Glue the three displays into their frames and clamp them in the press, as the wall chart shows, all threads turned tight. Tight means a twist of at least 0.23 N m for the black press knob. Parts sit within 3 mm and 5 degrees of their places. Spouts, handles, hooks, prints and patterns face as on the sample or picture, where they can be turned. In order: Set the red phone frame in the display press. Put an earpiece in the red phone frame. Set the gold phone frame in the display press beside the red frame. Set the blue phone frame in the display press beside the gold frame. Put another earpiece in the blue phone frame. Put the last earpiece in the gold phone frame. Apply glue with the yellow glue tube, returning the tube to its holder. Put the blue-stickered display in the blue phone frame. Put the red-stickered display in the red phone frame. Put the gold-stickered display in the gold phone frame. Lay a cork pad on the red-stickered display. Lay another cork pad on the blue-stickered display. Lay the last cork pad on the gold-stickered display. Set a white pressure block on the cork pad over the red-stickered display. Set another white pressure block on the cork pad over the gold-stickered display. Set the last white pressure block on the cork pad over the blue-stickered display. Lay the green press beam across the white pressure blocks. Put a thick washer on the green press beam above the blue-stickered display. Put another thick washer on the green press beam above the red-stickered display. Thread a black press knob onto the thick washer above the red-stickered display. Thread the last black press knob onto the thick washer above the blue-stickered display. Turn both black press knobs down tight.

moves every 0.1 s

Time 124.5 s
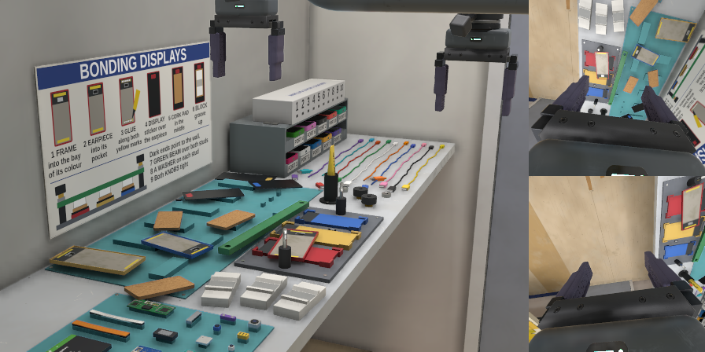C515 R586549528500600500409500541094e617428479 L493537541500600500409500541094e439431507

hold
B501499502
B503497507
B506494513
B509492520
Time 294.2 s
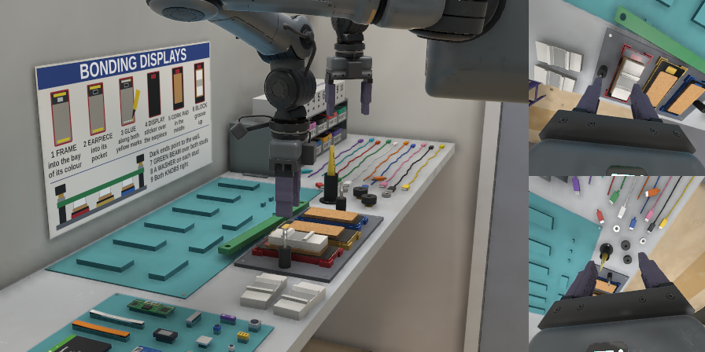C515 R549571643500600500598500520074e611486677 L510594537499600501517499598052e475496479

L481497455500460499500
L488507453500458500500
L499515453499458500500
L508519455499460499500
L515523459500463500500e517517460
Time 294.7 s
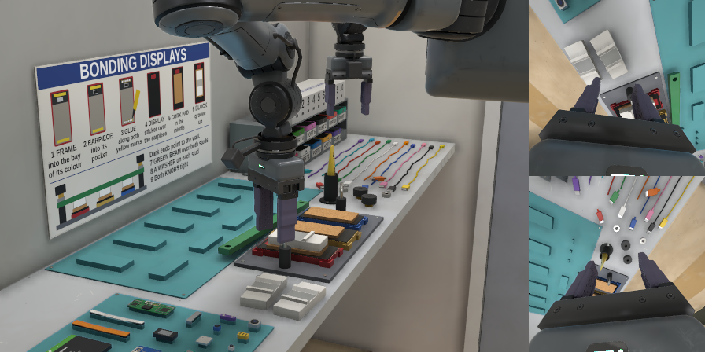C515 R549571643500600500598500520074e611485677 L506598511500600500442500582056e482501448

L519524463500467500500e516515468
Re499499500 L519523471500475500500e513516476
L516520479499482500500
L511516488500489500500
L506513493500494500500e506511493
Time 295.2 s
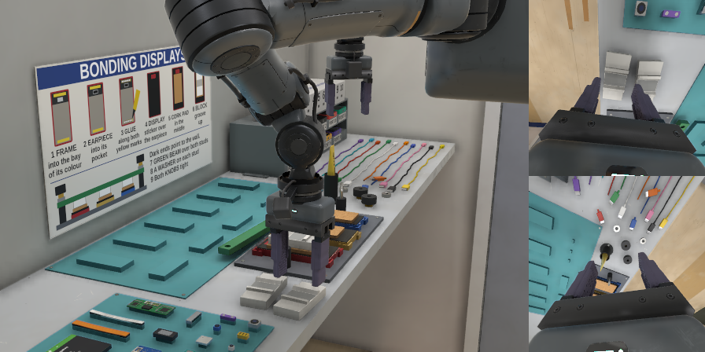C515 R549571643500600500598500520074e611485677 L515610497500600500413500549056e489509435

L502506497e504508495
Le503506497
hold
hold
hold
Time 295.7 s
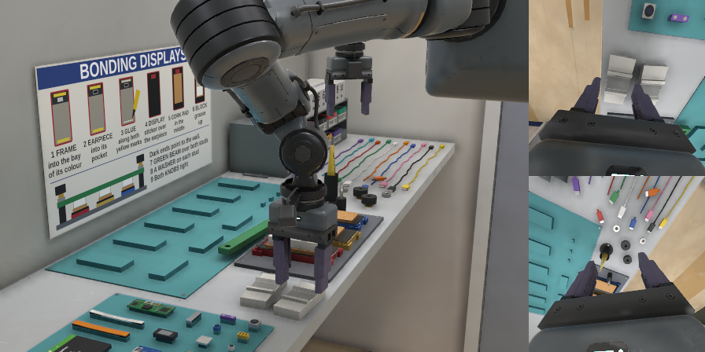C515 R549571643500600500598500520074e610485677 L515612496500600500412500548056e491512434

L500505501
L499510501
L499513501
L499514501
L500512500
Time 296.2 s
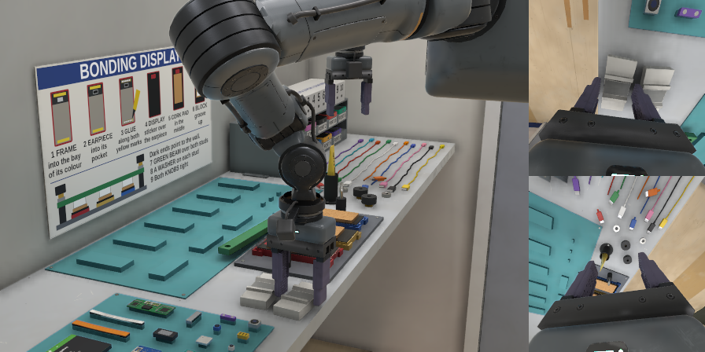C515 R549571643500600500598500520074e610485677 L515618497500600500412500548056e490514435

L500507500
L500503500
hold
hold
L500500499500501500483
hold
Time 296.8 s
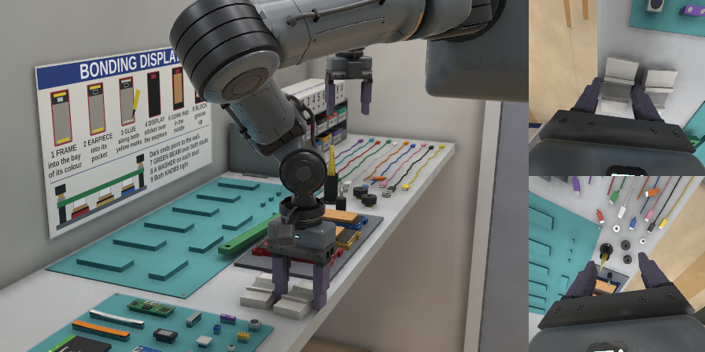C515 R549571643500600500598500520074e611485677 L515619497500600500412500548056e490515435

L500500500
hold
hold
hold
L500500500500499500493
L500500500500500500493
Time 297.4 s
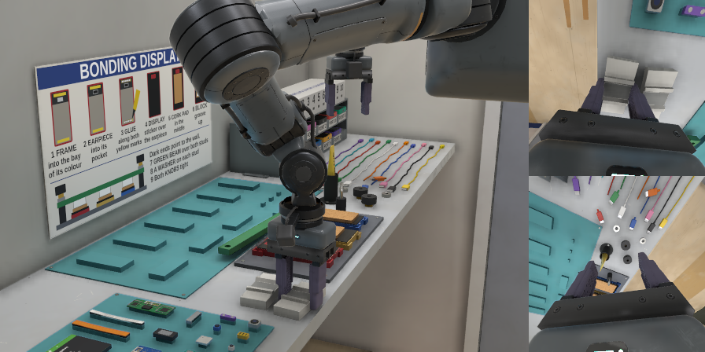C515 R549571643500600500598500520074e611485677 L515619497500600500412500548044e490515435

hold
L500500500500500500504
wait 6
L500495500
L499489501
L497481503500501500500
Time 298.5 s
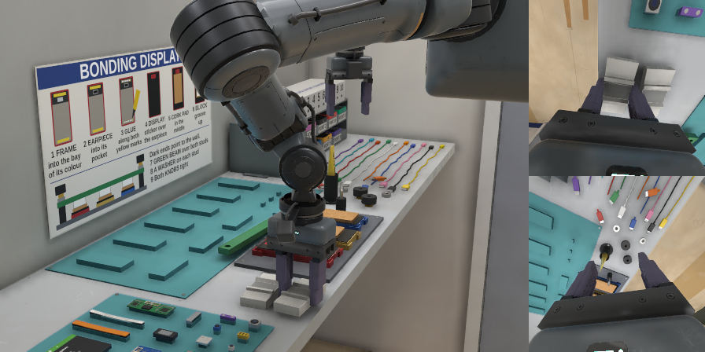C515 R549571643500600500598500520074e611485677 L515618497500600500412500548044e490514435

L493474506500503500500
L485470513500507500500
L478470521500511500500e488480517
L473473529500514500500e484478526
L470477534500517500500e484481530
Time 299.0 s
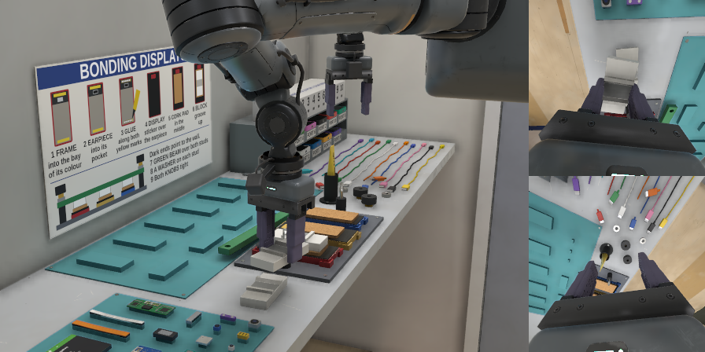C515 R549571643500600500598500520074e611485677 L506602506500600500421500562044e486505441

L472481538500520500500e484487534
L475484542500522500500e484484539
L480488546500525500500e485480548
L486491548500528500500e487482549
L497495549500529500500
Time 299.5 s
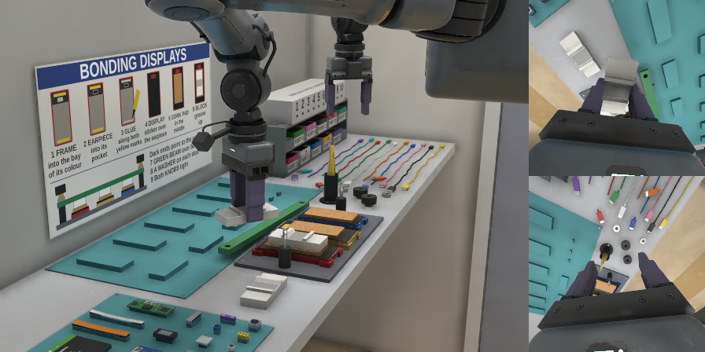C515 R549571643500600500598499520074e610485677 L493594530500600500457500590044e477495465

L508499549501530500500
L520504546501529500500
L529506541500527501500
L535509536500525501500e504502552
L539512531501523500500
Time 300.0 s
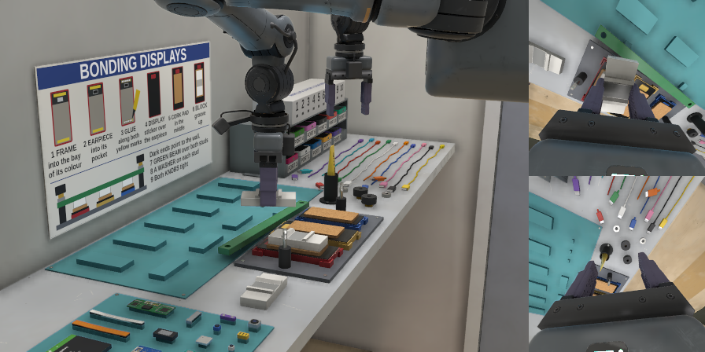C515 R549571643501600500598499520074e610485677 L505596554500600500510500600044e476496495

L540515526501520499500
L540517523500517500500
L534519518500514500500
L525519512500510500500
L514516505500505500500
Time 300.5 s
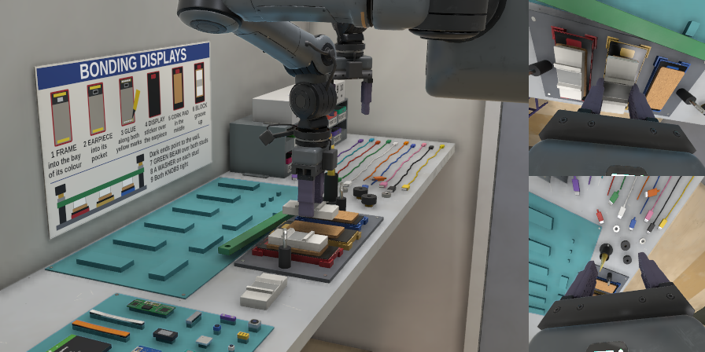C515 R549571643501600500598499520074e610485677 L523605565500600500538500592044e482504516

L506511503501502500500
L502506501
L500502500
L500500500
L500500500
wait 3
L500501500
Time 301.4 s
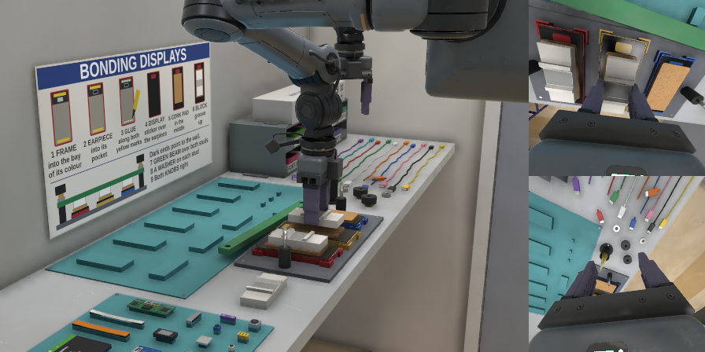C515 R549571643500600500598500520074e611485677 L526609566500600501541500591044e483507517

L500502500
L500504500
L500506499
L500506499
L500505500500500500510
